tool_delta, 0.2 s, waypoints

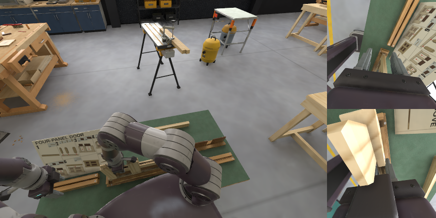R -237 792 237, -1 100 0, -22 0 97, 23. L -445 638 116, 1 100 0, -40 1 92, 54. Base. Camera 1704, 0 75 66, 100 0 0

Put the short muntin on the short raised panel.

R499499505500501500477 L500500500 B500500500
